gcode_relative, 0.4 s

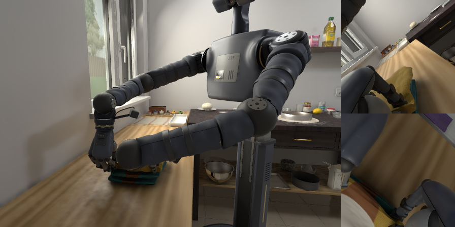R 589 -63 909, -31 -39 -87, 54 68 -50, 1, tips 15 35 125, 21 50 126, 9 52 126, -12 47 122, -28 49 109. L 471 29 914, -31 -39 -87, 54 68 -50, 3, tips 15 -35 125, 21 -53 126, 7 -54 127, -12 -48 122, -28 -49 109. Base. Camera 746 586 1206, -51 -84 -17, -86 52 0

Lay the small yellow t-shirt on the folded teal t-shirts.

T1 G91 G1 X0.0 Y0.0 Z0.0 A0.0 B0.0 C0.0 S10.1
T1 M100 (thumb) -5.4 -46.2 19.4
T1 M100 (index) 3.0 40.4 11.8
T1 M100 (middle) -0.9 29.0 6.6
T1 M100 (ring) -1.2 25.7 2.0
T1 M100 (little) -1.1 20.9 1.0
T2 G91 G1 X0.0 Y0.0 Z0.0 A0.0 B0.0 C0.0 S8.7
T2 M100 (thumb) -4.4 47.4 19.8
T2 M100 (index) 2.3 -41.1 12.6
T2 M100 (middle) -0.6 -24.9 6.9
T2 M100 (ring) -2.3 -25.8 3.7
T2 M100 (little) -1.1 -21.8 1.0
